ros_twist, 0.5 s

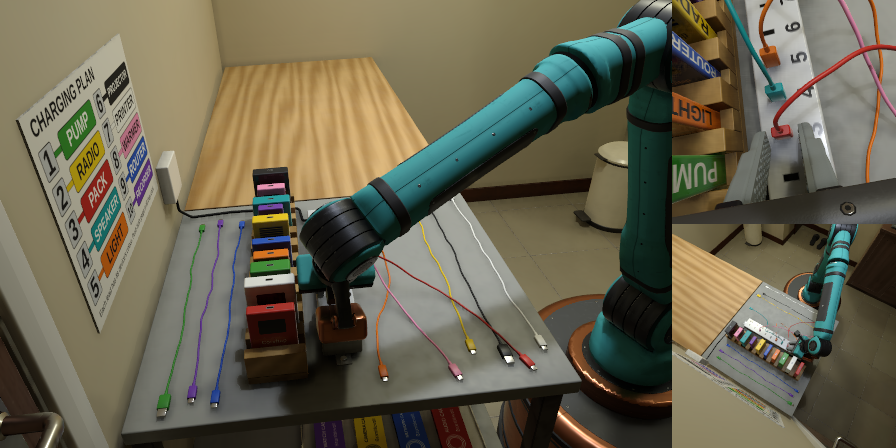R 738 104 855, 4 -58 -81, -100 -3 -3, 26. Base. Camera 774 773 1399, -6 -85 -53, -99 10 -4

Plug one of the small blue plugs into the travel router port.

twist: {linear: {x: 0.011, y: 0.048, z: 0.142}, angular: {x: 0.11, y: 0.03, z: 0.01}}
gripper: {position: 0.021}
cmd_vel: {linear: {x: 0.000, y: 0.000}, angular: {z: 0.000}}
